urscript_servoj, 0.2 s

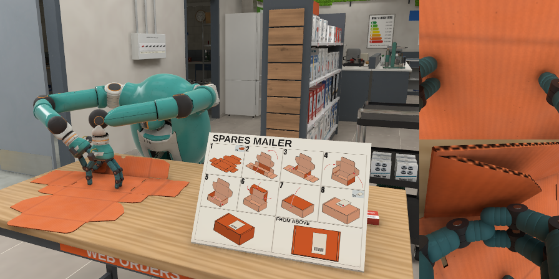R joints 92 70 -68 102 121 -58 -46, 484 -90 30, -15 65 -75, 11 76 64, 0, tips 0 -4 126, 12 1 128, -12 1 128. L joints 116 30 -82 64 -86 84 -31, 594 -4 18, 2 1 -100, 0 -100 -1, 100, tips 0 59 146, 12 -58 146, -12 -58 146. Torso joints 374. Base. Camera 1763 757 501, -93 -28 -24, -29 96 -1
servoj([1.5990, 1.2185, -1.1869, 1.7779, 2.1200, -1.0172, -0.8018]) # right
rq_move(255) # right
set_thumb([0.000, -0.004, 0.126]) # right
set_index([0.012, 0.001, 0.128]) # right
set_middle([-0.012, 0.001, 0.128]) # right
servoj([2.0303, 0.5231, -1.4328, 1.1122, -1.5063, 1.4642, -0.5430]) # left
rq_move(53) # left
set_thumb([0.000, 0.059, 0.146]) # left
set_index([0.012, -0.058, 0.146]) # left
set_middle([-0.012, -0.058, 0.146]) # left
set_torso([0.374])
set_base([0.000, 0.000, 0.0000])

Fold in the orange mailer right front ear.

servoj([1.5997, 1.2075, -1.1861, 1.7564, 2.1219, -1.0247, -0.8111]) # right
set_thumb([0.000, -0.009, 0.129]) # right
set_index([0.012, 0.005, 0.131]) # right
set_middle([-0.012, 0.005, 0.130]) # right
servoj([1.9983, 0.5222, -1.4427, 1.1185, -1.5176, 1.4283, -0.5461]) # left
rq_move(84) # left
set_thumb([0.000, 0.051, 0.147]) # left
set_index([0.012, -0.058, 0.147]) # left
set_middle([-0.012, -0.039, 0.149]) # left
set_torso([0.373])
